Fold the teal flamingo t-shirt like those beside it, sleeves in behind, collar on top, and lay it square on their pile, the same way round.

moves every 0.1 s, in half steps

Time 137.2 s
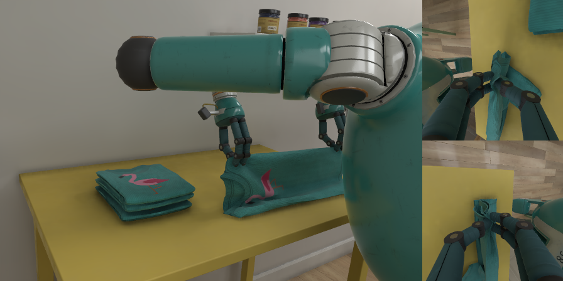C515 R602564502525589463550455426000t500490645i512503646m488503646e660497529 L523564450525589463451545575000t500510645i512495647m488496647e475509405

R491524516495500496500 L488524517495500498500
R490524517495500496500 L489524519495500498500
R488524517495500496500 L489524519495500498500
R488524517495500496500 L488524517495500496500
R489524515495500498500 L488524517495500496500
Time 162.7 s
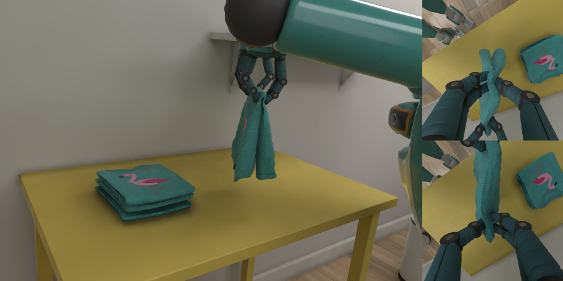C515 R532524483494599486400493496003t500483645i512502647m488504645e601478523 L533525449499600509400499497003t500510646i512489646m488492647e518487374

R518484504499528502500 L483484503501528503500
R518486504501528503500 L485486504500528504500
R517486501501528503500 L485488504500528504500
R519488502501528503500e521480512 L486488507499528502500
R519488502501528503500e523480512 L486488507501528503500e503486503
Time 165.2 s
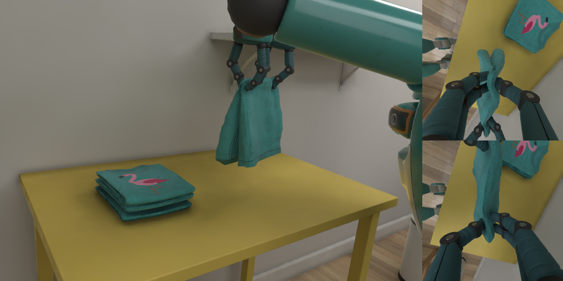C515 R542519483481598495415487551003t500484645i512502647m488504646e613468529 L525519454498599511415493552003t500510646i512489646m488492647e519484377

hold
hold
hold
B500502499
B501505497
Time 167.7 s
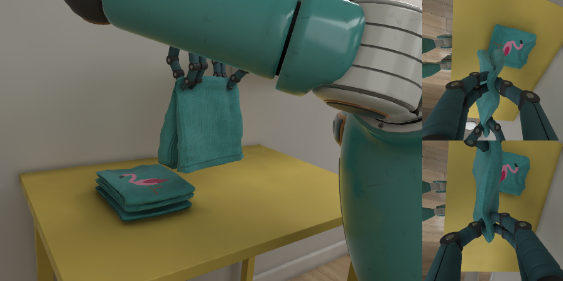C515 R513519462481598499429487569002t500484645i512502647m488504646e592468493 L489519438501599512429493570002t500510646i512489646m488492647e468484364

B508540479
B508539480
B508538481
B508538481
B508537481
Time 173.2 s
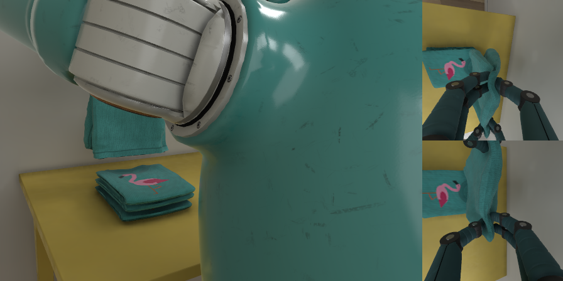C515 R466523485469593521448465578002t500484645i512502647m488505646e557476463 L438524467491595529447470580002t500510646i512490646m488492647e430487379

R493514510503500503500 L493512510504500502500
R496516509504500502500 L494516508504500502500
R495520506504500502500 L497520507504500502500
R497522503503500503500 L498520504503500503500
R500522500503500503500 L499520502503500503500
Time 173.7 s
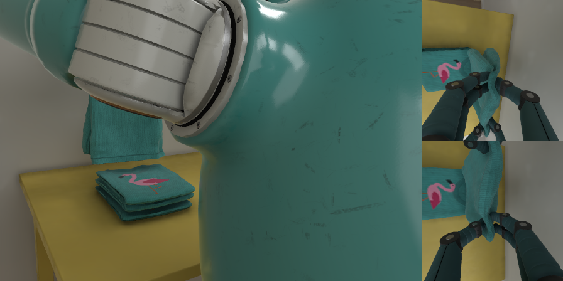C515 R465528487467591524449462577002t500484645i512502647m488505646e557479464 L437529468489594532448467579002t500510646i512490646m488492647e429490379

R503520497504500502500 L502520496504500502500
R505520494504500502500 L503520493504500502500
R507520490e512498503 L505520489504500502500
R510520487501500503500 L508520486
R511518485 L511520485502500501500
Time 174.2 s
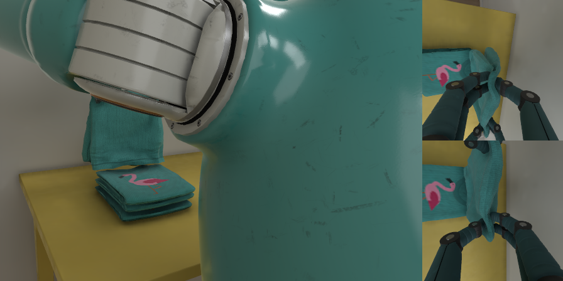C515 R467534485466590526450459576002t500484645i512502647m488505646e560479465 L439534466488593534448465578002t500510646i512490646m488492647e426492376

R511522485502500501500 L511522485502500501500
R508518486504500502500 L508520486504500502500
R508520486 L508518486
R511520485501500503500 L509520484503500503500
R511520485503500503500 L509520484
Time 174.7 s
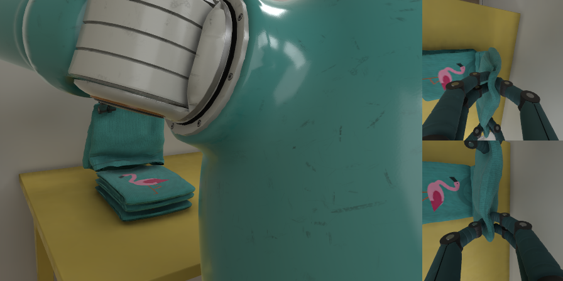C515 R469539481464589528450456575002t500484645i512502647m488505646e563481467 L441540462486592536449462577002t500510646i512490646m488492647e423495372

R512520483 L511518485502500501500
R512520483502500501500 L511518485504500502500
R511520485504500502500 L510520483
R512520483 L510520483503500503500
R510518483502500501500 L511518485
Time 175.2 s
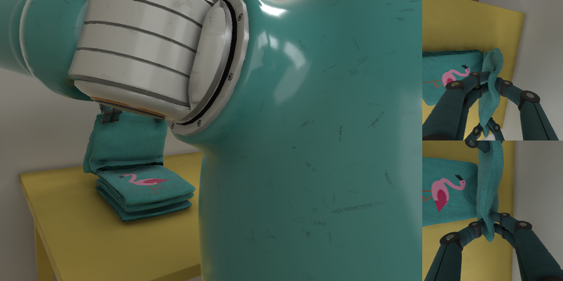C515 R472544476463588530451454574002t500484645i512503647m488505646e566482468 L444545458484591539449459576002t500510646i512490646m488492647e421498369

R511516485502500501500 L510518487502500501500
R510514487502500501500 L508514488502500501500
R509512491 L508512488
R506508492502500501500e504494500 L504508491502500501500
R504506495 L502506495
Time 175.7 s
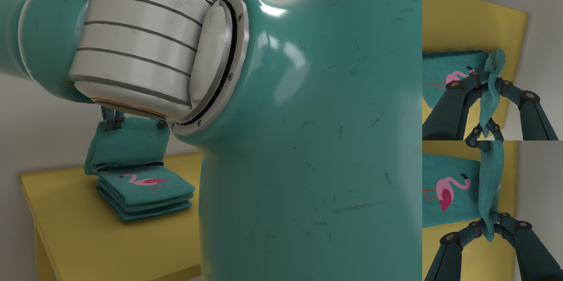C515 R474547474462587532451452573002t500484645i512503647m488505646e568483469 L446548455484590540449458575002t500510646i512490646m488492647e419500367

hold
hold
R500500500
hold
hold
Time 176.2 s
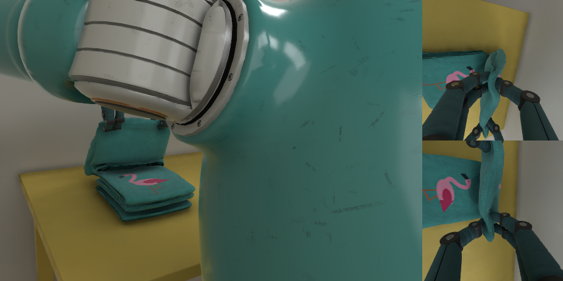C515 R474548473462587532451452573002t500484645i512503647m488505646e568483469 L446548455484590540449458575002t500510646i512490646m488492647e419500366

hold
hold
hold
hold
hold
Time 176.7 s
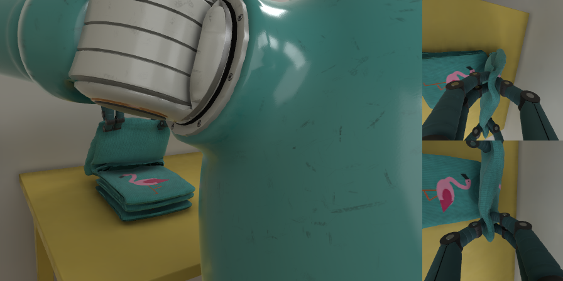C515 R474548473462587532451452573002t500484645i512503647m488505646e567483468 L446548455484590540449458575002t500510646i512490646m488492647e419500366

hold
hold
hold
hold
hold
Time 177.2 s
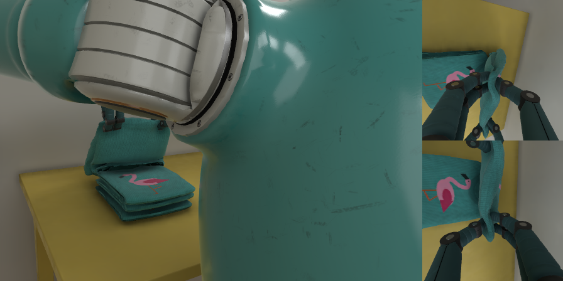C515 R474548473462587532451452573002t500484645i512503647m488505646e567483468 L446548455484590540449458575002t500510646i512490646m488492647e419500366

hold
R502500496 L502500496501500503500
R505502494501500503500 L506502492
R509502489503502503500 L508502488502500501500
R511504485 L508504486504500502500
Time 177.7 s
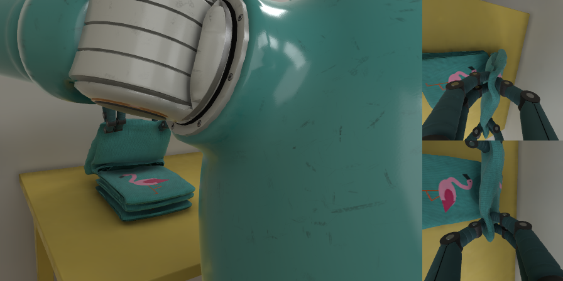C515 R475548472461586533452451573002t500484645i512503647m488505646e568483469 L447549453483590541450456575002t500510646i512490646m488492647e419500366

R511506481504500502500 L512506483
R513508480 L514508478504500502500
R516508479504500502500 L515508476505500504500
R517510477505500504500 L515508476505500504500
R518512475505500504500 L515512476505500502500
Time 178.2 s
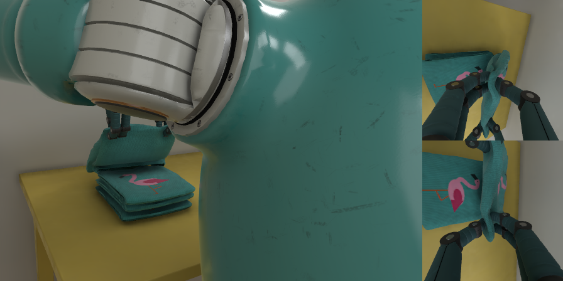C515 R479550466459584536453447571002t500485645i512503647m488505646e570483469 L451551447481588544451452573002t500510646i512490646m488492647e417501363

R518512475505500502500 L515512476504500502500e494500489
R515512476505500502500 L517512477503500503500
R515514476503500503500 L517512477505500504500
R517516477503500503500e502502501 L515516476505500502500
R517516477505500502500 L514518478505500502500
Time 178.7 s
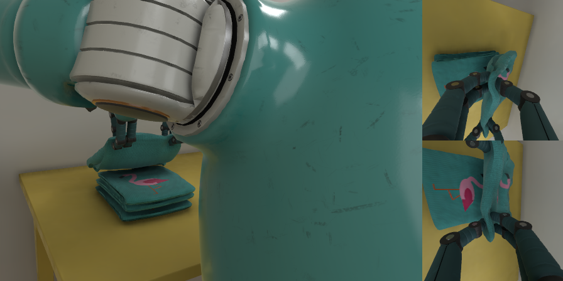C515 R483554460457581539455443569002t500485645i512503647m488505646e571485470 L455554441479585548452448571002t500510646i512490646m488492647e416503360

R515516476505500502500 L514518478505500504500
R514518478503500503500 L514518478503500503500
R513518480503500503500 L513518480503500503500
R513520480504500502500 L513520480505500502500
R513522480505500502500 L513520480505500502500
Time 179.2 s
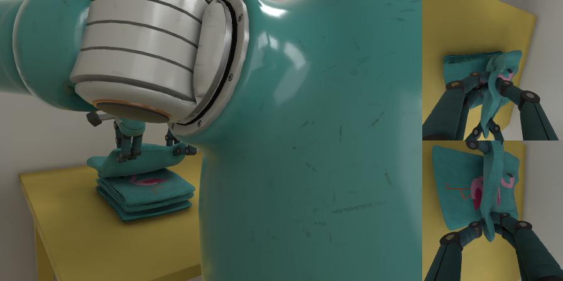C515 R487559454455579543456439566002t500485644i512503647m488505646e570488470 L459559435476582552454444569002t500510646i512490646m488492647e415506358

R515522481505500502500 L513522480505500504500
R513522480503500503500 L513524482503500503500
R513522482503500503500 L512522483504500502500
R513522482 L512522483
R512522483e489514500 L513524482e502512501
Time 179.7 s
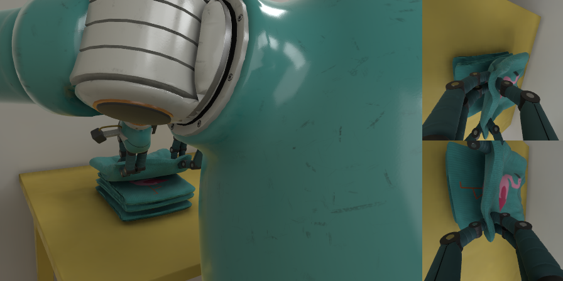C515 R490565449453576545458436564002t500485644i512503648m488505646e568494471 L462565430475581554455441567002t500510646i512490646m488492647e415511358

R512524483e490512498 L512524483e502510501
R512524483 L511522485
R509522484 L509522484
R508522486 L508522486
R507516490 L507518490
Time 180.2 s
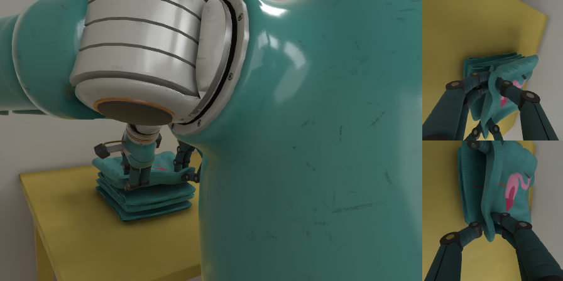C515 R493571445453576545458436564002t500485644i512503648m488505646e566498470 L465571426475581554455441567002t500510646i512490646m488492647e416515357

R507514490 L507516490
R505510494 L505510494
R504508495 L502506496
L501504498
hold
